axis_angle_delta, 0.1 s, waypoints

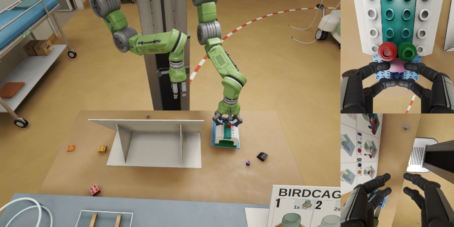R 298 28 175, 0 0 -100, -100 -7 0, 28, tips 18 -22 147, 18 22 146, -18 22 147, -18 -22 147. L 402 241 38, 1 0 -100, -26 -96 0, 25, tips 19 20 131, 18 -21 130, -18 -6 130, -18 6 130. Base. Camera 1014 -28 802, -68 1 -73, 9 99 -7

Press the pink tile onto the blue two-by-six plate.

right position: -0.1 0.0 0.0; rotation: -0.99 -0.11 -0.11 0.5; gripper: 2.8; thumb: 0.0 -0.1 0.0; index: 0.0 0.1 0.0; middle: 0.0 0.0 0.0; ring: 0.0 0.0 0.0
left position: -0.2 0.1 -0.3; rotation: -0.41 0.52 0.75 0.4; gripper: 1.1; thumb: 0.0 -0.4 -0.2; index: 0.0 0.6 -0.2; middle: 0.0 0.4 -0.2; ring: 0.0 -0.4 -0.2
base: 0.0 0.0 0.0
